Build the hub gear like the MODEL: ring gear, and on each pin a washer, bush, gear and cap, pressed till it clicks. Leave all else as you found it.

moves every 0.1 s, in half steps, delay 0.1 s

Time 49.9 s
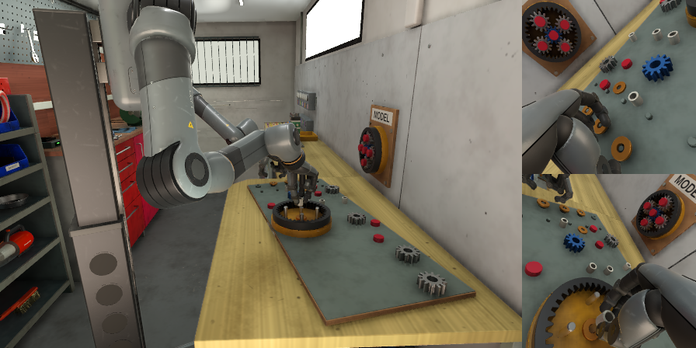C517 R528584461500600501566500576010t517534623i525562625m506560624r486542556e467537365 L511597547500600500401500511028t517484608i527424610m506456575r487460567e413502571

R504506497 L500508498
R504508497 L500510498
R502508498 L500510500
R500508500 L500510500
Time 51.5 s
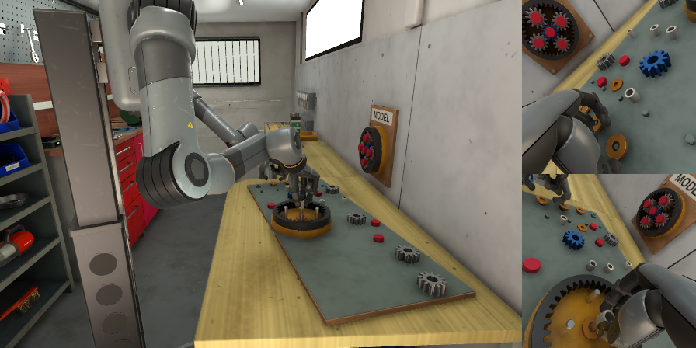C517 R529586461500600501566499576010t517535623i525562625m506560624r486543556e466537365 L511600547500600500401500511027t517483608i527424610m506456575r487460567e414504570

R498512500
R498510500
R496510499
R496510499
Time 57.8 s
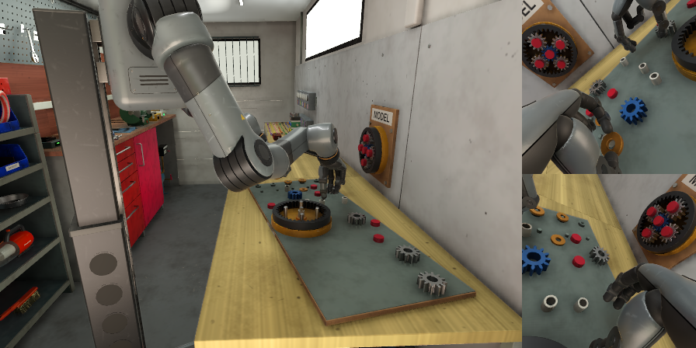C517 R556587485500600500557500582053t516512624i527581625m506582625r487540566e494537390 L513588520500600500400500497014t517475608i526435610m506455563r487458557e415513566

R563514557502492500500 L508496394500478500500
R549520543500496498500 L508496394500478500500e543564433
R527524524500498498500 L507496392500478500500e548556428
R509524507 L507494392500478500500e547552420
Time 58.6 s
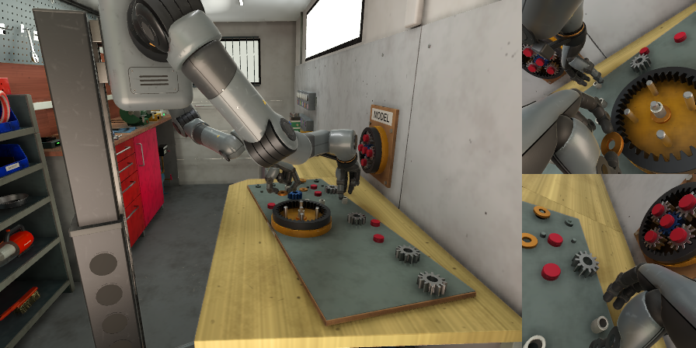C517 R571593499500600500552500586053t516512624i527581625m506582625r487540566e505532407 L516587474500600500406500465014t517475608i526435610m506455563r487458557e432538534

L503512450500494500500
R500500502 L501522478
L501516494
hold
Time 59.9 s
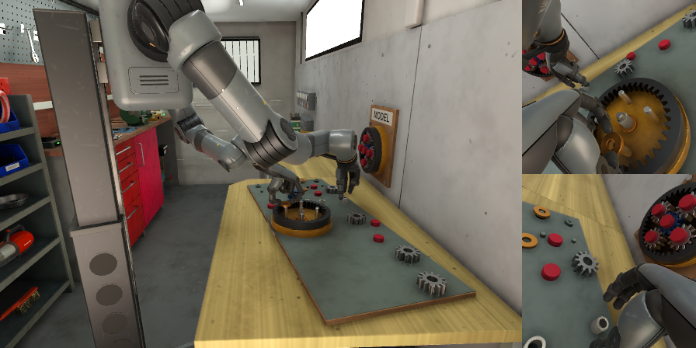C517 R571594499500600500552500586053t516512624i527581625m506582625r487540566e505532408 L517590462500600500408500460014t517475608i526435610m506455563r487458557e437541523

hold
R500502498t501507500i499494500m500494500 L500500500
R504504499i499489500m500488500 L498504498
R506506499 L501506496
R504508499t500504500m500494500 L502506498
R502510498t500503500 L502506502
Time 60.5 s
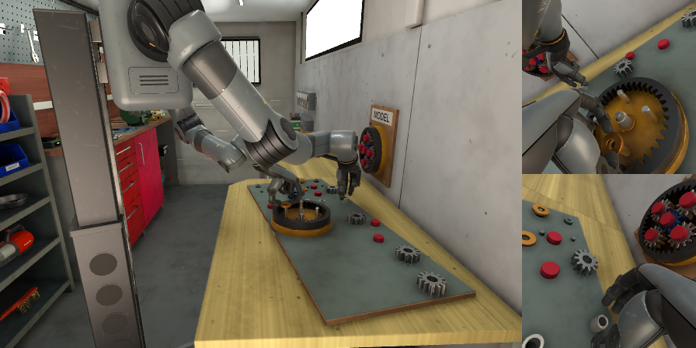C517 R571594499500600500552500586037t517518624i526572625m506572625r487540566e505531408 L517590462500600500408500460014t517475608i526435610m506455563r487458557e437541523

R500510500t500503500 L500508502
R500510502t500501500i500499500m500499500 L500510500
R500510500t500505499i500497499m500497499r500500498 L500508500
R500510498t500501500i500499500m500500499r500500501 L498508500
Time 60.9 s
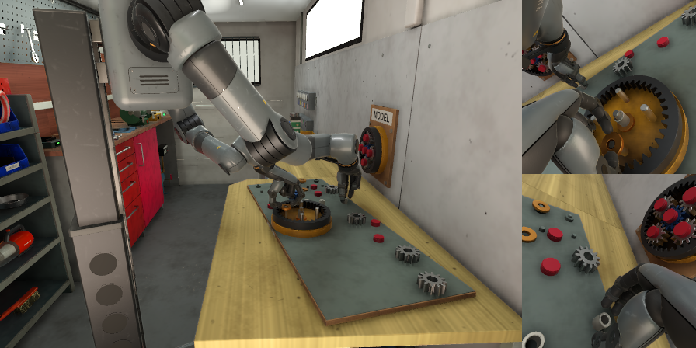C517 R572597499500600500552500586032t517521624i526570625m506570625r487540566e505531409 L517592462500600500408500460014t517475608i526435610m506455563r487458557e437541522

R500510498t500501500i500501500m500501500r500500501 L498510500
R500508500r500500501 L500508500
hold
hold
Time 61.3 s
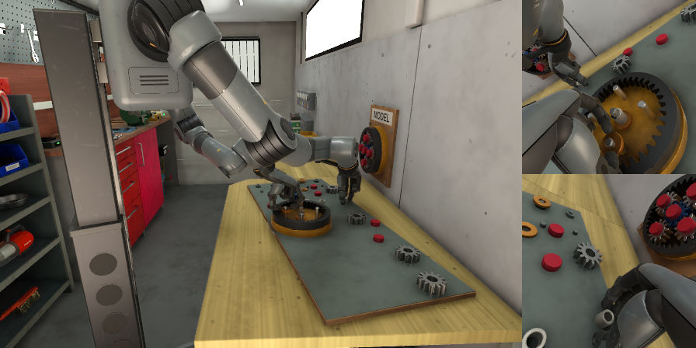C517 R572599498500600500552500586031t517523623i526570624m506570625r487540567e505532409 L517594462500600500408500460014t517475608i526435610m506455563r487458557e436542522

hold
Rt500505500i500496500m500495500 Lt500499499i500503499
Lt499500500i500501500
Ri500496500m500495500 Lt500501500i500499500
Rt500504500i500496500m500495500 Lt500502500i500498500
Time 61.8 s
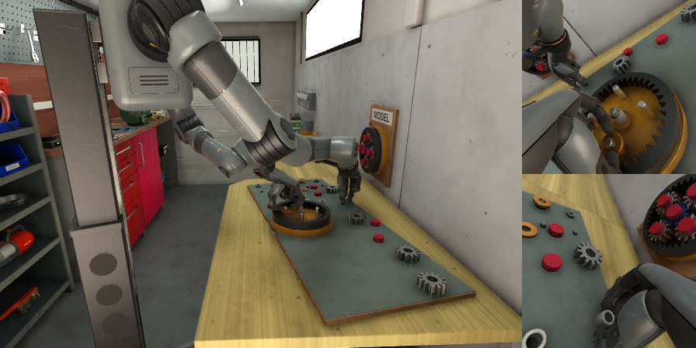C517 R572599498500600500552500586024t517526623i525568625m506567625r487540567e505532410 L517594462500600500408500460014t517475608i526435610m506455563r487458557e436542522

Ri500496500m500495500 Lt500504500i500494500m500500502r500501502
Rt500504500i500496500m500495500 Lm500501506r500501505
Rt500504500i500495500m500495500 Li500496499m500502507r500501505
Rt500504500i500495500m500495500 Lt500500499m500501507r500501506
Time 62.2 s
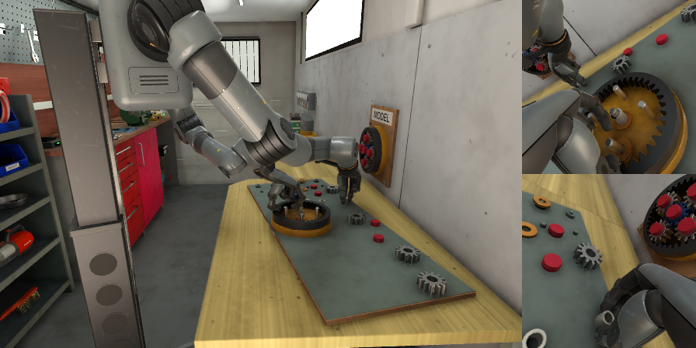C517 R572599498500600500552500586016t517530623i525563625m506561625r487540567e505532410 L517594462500600500408500460019t517479608i526430610m506456565r487459559e436542522

Rt500499500i500501500m500494500 Lm500500506r500501505
Rt500505499i500498499m500498499
Rt501513496i500494498m500496497r500500497 Lr500500502
Rt501516495i499493498m500496497
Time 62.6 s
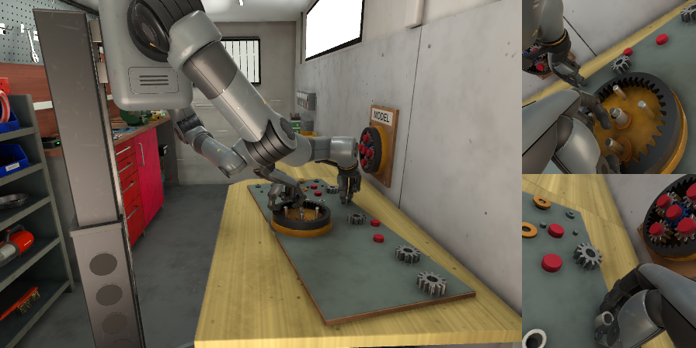C517 R572599498500600500552500586013t517530624i525562625m506557625r487540567e505532410 L517594462500600500408500460020t517479607i526429609m506457574r487460565e436542522

Rm500495497r500500497 Lm500500501r500500501
Ri499492497m500494497r500500497
Rr500500497
Rr500500497
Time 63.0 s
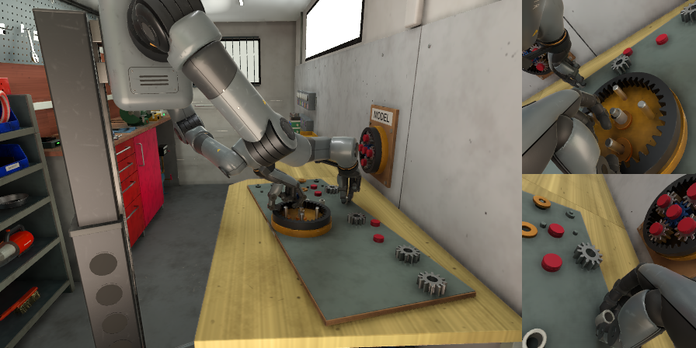C517 R572599498500600500552500586010t517533623i525562625m506557624r487540563e505532410 L517594462500600500408500460020t517479607i526429609m506457575r487460567e436542522

hold
Rr500500497 L500492502t500505500i500495500
L499478504
R498490500 L501470520
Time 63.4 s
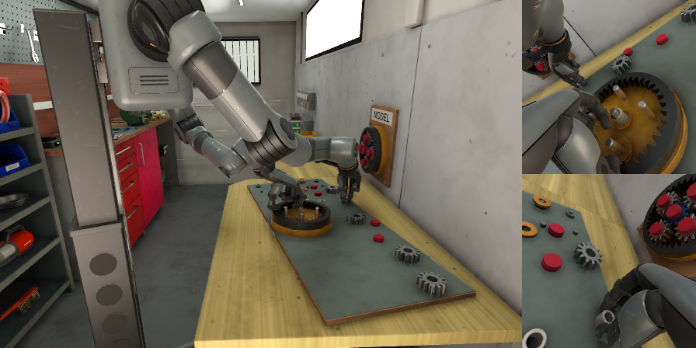C517 R572599498500600500552500586010t517533623i525562624m506557624r487540560e505532410 L517594462500600500408500460021t517480607i526428609m506456575r487460567e436542522

R498474500r500501499 L505476553502504500500e494488546
R489458492500498500500 L509486582500510500500e485480569
R472444482 L511496598500514500500e475472579
R446448466500492500500t502514496i499491498r500501499 L510504604500516500500e471466581
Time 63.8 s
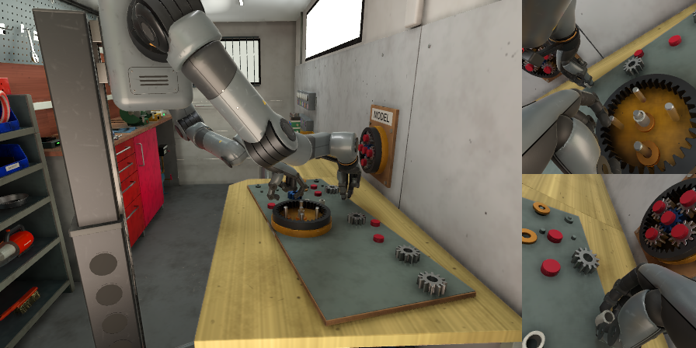C517 R571594498500600501551499586010t517533623i525562624m506557624r487541558e505532407 L519589472500600500407500463027t517484607i527424609m506456575r487460567e434539531

R424464449500482500500t502516495i499490497m500493497 L510506606500518500500e471460581
R412482438500476502500t502518495i499489497m500492497r500501499 L510504606500520500500e469454577
R406488437500472502500t502518494i499488496r500501499 L510504604500522500500e472450571
R406490437500468502500m500492496 L510504606500522500500e475446565
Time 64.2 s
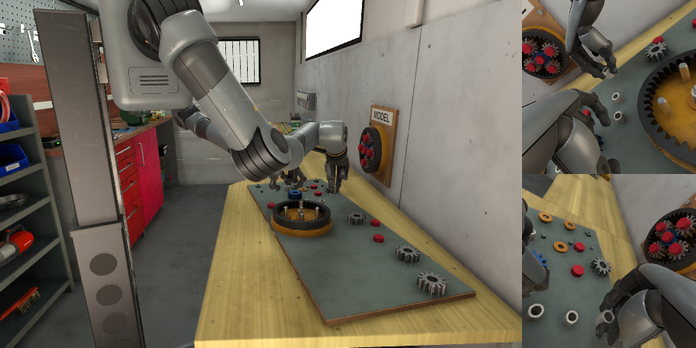C517 R556585488501600501542499591010t517533623i525562625m506557624r487542557e499535390 L521590495500600500403500476027t517484607i527424609m506456575r487460567e428531548

R405490439500468502500 L512506609500520500500e478444560
R407490439500468502500 L512506607500520500500
R406492437500470502500 L512504607500520500500
R409492439500472502500 L512504607500520500500
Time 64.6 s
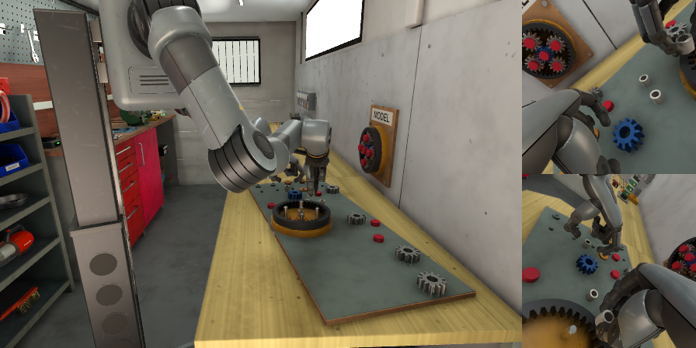C517 R536583475501600501520499598009t517534623i525562625m506557624r486543556e492532371 L523591518500600500400500492027t517484607i527424609m506456575r487460567e424519561

R417492444500476502500 L510506606500520500500
R439502457500484502500 L509506600500516500500
R465518477498492502500 L510506592500512500500e513452524
R485522492498496502500 L509512570500508500500e516466514
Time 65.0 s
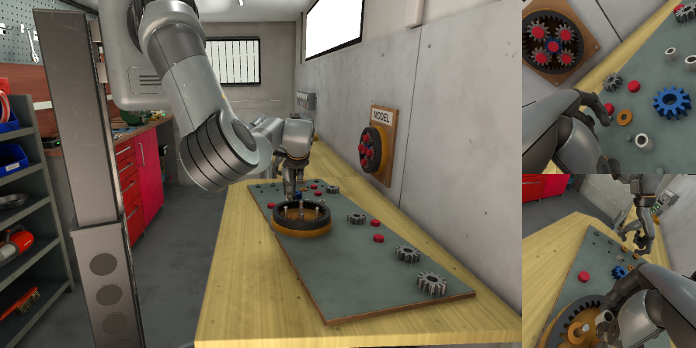C517 R519582463501600501504499600009t517534623i525562625m506557624r486543556e485526357 L525592541500600500400500506027t517484607i527424609m506456575r487460567e423508569

L505522539500504500500
R500504498500500502500 L500522512500502500500
R500500498
hold
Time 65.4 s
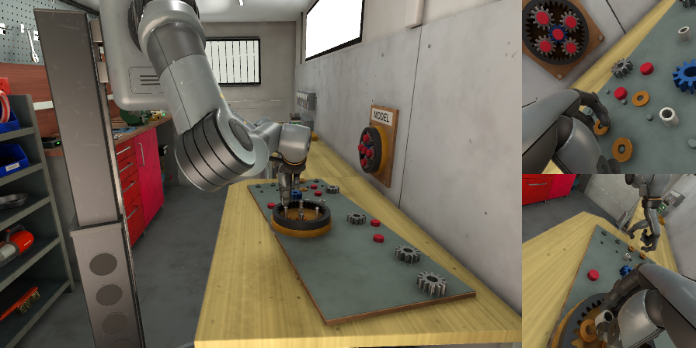C517 R518585462500600500502500600009t517534623i525562625m506557624r486543556e484526356 L527596551500600500401500511027t517484607i527424609m506456575r487460567e426504570

L500500500
hold
hold
hold
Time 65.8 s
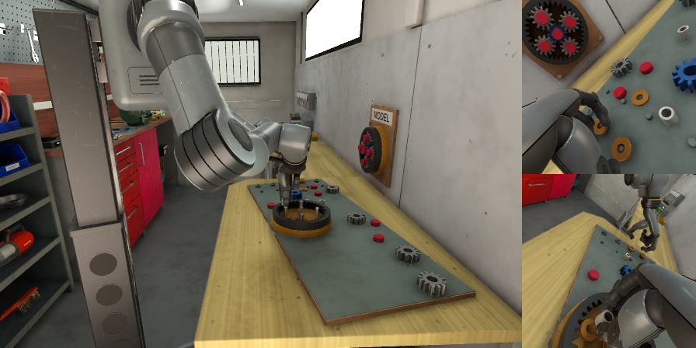C517 R518584462500600500502500600009t517534623i525562625m506557624r486543556e484526356 L527596551500600500401500511027t517484607i527424609m506456575r487460567e426504570

hold
R500504498 L498504498
R500508498 L498508500
R502508500 L500510500
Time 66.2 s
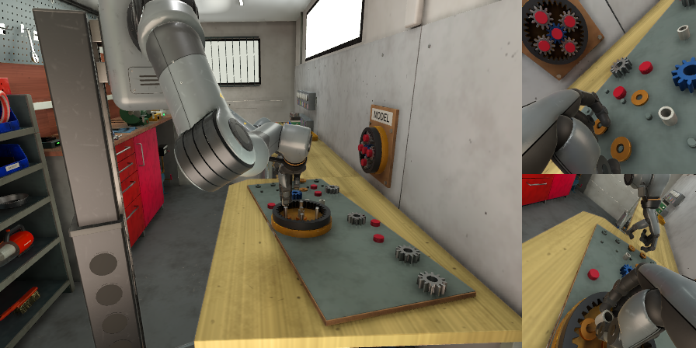C517 R518585462500600500502500600009t517534623i525562625m506557624r486543556e485525356 L526597550500600500401500511027t517484607i527424609m506456575r487460567e426505570

R502508502 L500510500
R502508502 L500512500
R500510500 L500510500
R498510500 L498510500
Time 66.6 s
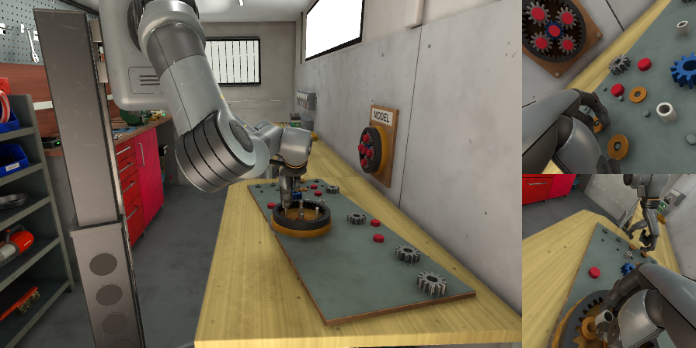C517 R518587462500600500502500600009t517534623i525562625m506557624r486543556e484526357 L527599551500600500401500511027t517484607i527424609m506456575r487460567e426506569

R498510500 L498510500
R500510500 L500510500
R500510500 L500510500
R500510500 L500510500
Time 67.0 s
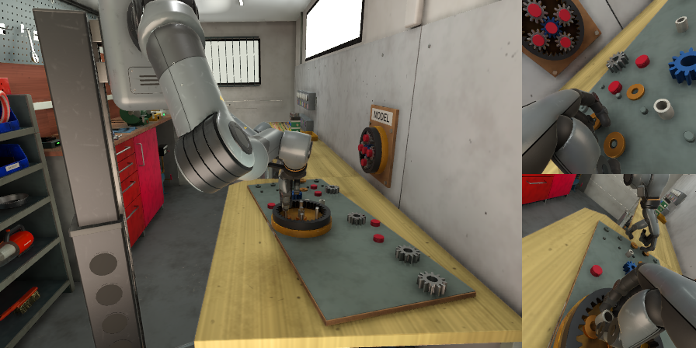C517 R518589462500600500502500600009t517534623i525562625m506557624r486543556e484527358 L526602551500600500401500511027t517484607i527424609m506456575r487460567e427507568

R500510500 L500510498
R500510500
R498508500
hold
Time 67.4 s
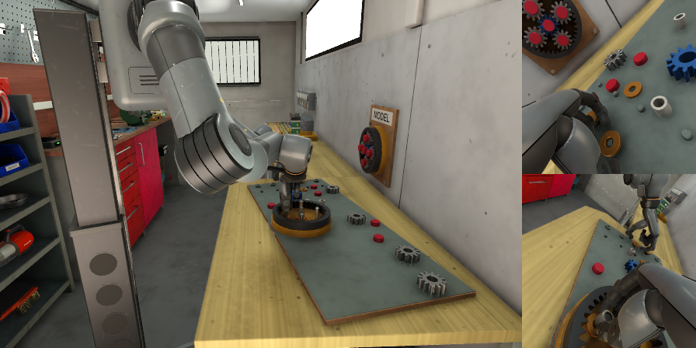C517 R518591462500600500502500600009t517534623i525562625m506557624r486543556e484527358 L527603550500600500401500511027t517484607i527424609m506456575r487460567e427509567

Rt501518494m500493497 L500500502
Rt501515495i499489496m500495498
R500500500t500512496i499491497m500496498
Rt501509498i499493498m500497499 Lt501497500i500503500
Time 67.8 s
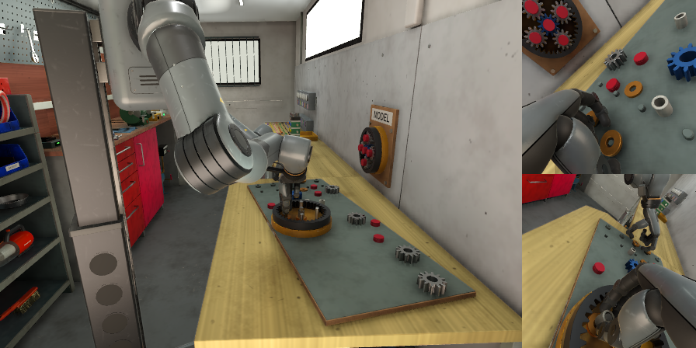C517 R518592462500600500502500600009t517533623i525561625m506557625r486543556e484527358 L527603551500600500401500511027t517484607i527424609m506456575r487460567e427509567

Rt500503499i500498499m500499499 Lt500495500i499505500
Rt501500500i500501500m500501500
Rt501500500i500502500 Lt500497500i500505500
Rt500499500i500502500m500502500 Lt500498500i499505500
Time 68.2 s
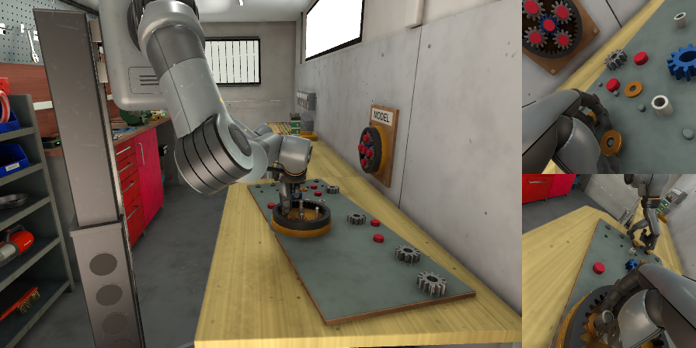C517 R518592462500600500502500600013t517532624i525563625m506558625r486543556e484527358 L526603551500600500401500511021t517479607i526429609m506456575r487460567e427509567

Rt500498500i500502500m500502500 Lt500498500i499505500
Rt500496500i500504500m500506500r500499502 Lt500498500i499505500
Ri500503500m500507500r500499505 Lt500497500i499505500
Rt500498500i500501500m500505500r500498507 Lt500497500i499505500
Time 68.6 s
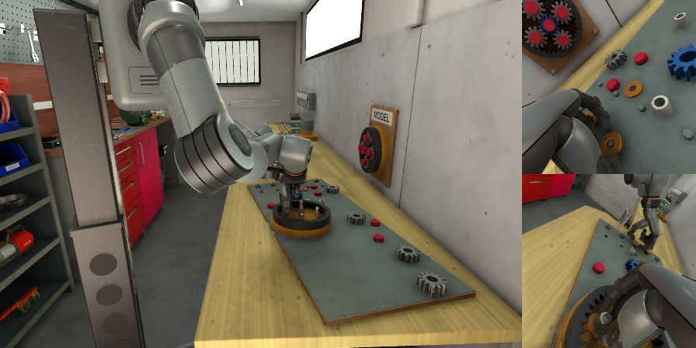C517 R518592462500600500502500600019t517529624i525566625m506563625r487542557e484527358 L527603551500600500401500511015t517477607i526435609m506456575r487460567e427509567

Ri500499500m500502500r500498506 Lt501500500i500501499
Rr500499505 Lt501497499i500503498m500500498r500500498
Lm500500497r500500497
Rr500500502 Lt500496499i499505498
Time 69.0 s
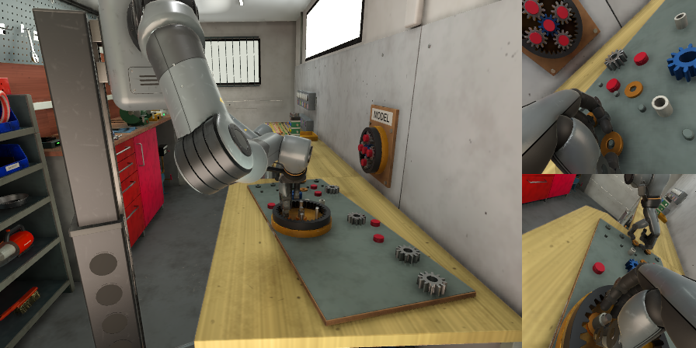C517 R518592462500600500502500600022t517528624i525566625m506566625r487540565e484527358 L526603551500600500401500511014t517476608i526435609m506456574r487460566e427509567

L500500500m500500497r500500497
Rr500500501 L500498500m500500497r500500497
L500496500m500500497r500500497
L502492500
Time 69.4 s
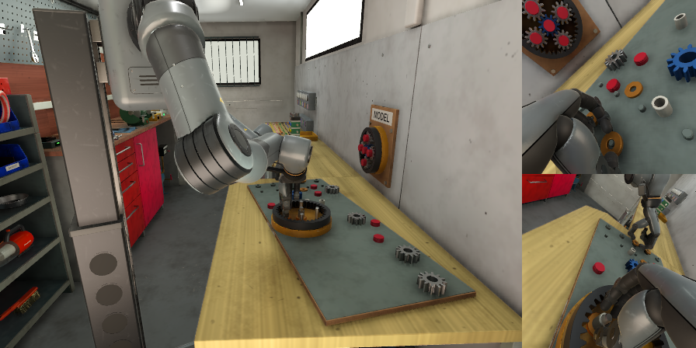C517 R518592462500600500502500600022t517528624i525566625m506566625r487540566e484527358 L526603551500600500401500511013t517475608i526435609m506456570r487460562e427508568

Lt501496498m500500497r500500497
hold
hold
Lm500500497r500499498
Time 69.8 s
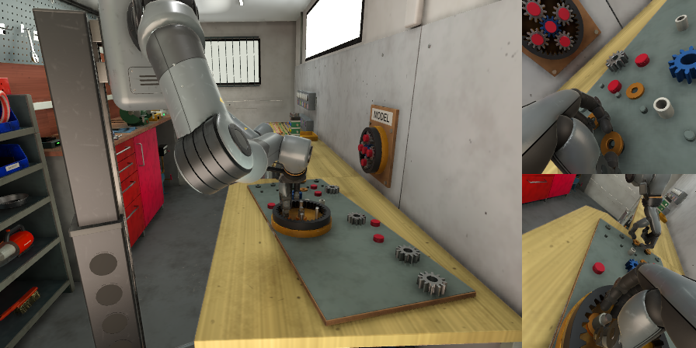C517 R518592462500600500502500600022t517528624i525566625m506566625r487540566e484527358 L527602551500600500401500511013t517475608i526435609m506456567r487460559e427508568

R500498500
R500486498 L498492500
R503472496 L498482500m500499499r500498499
R513456490500502500500 L500472498
R529446482500504500500 L501462494
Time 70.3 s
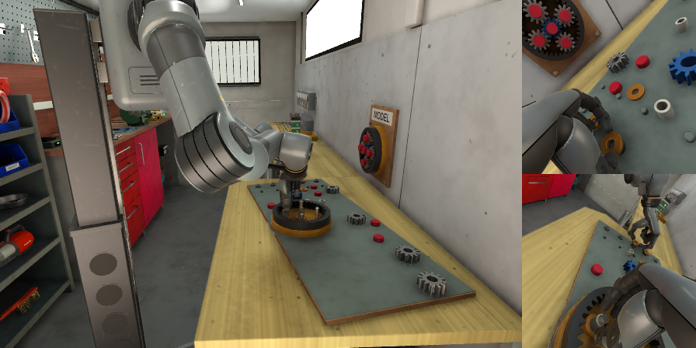C517 R518589462500600500502500600022t517528624i525566625m506566625r487540566e484526357 L526600551500600500401500511013t517475608i526435609m506456564r487458557e426507568

R551456465500514500500 L502452472
R569476453500526500500 L504450444
R574488447500534500500 L503464416500498500500
R571492449500534500500 L504482398500496500500e510532483
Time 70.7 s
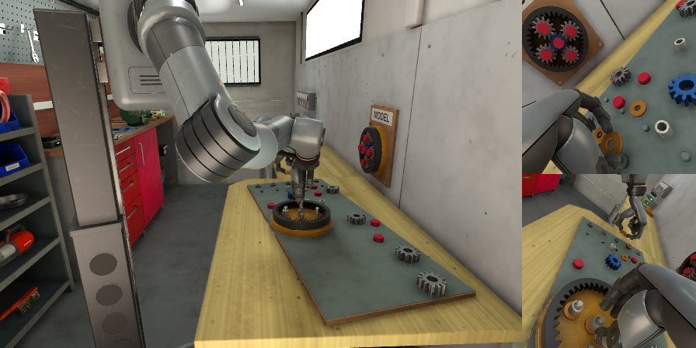C517 R528580455500600500513500599022t517528624i525566625m506566625r487540566e486521352 L527591545500600500401500510014t517475608i526435609m506455564r486457556e425504570

R567494453500534500500 L505494390e519540476
R567496455500534500500 L507496388500496500500e524546469
R569496455500534498500 L505496388
R569496453498534498500 L505496388500496500500
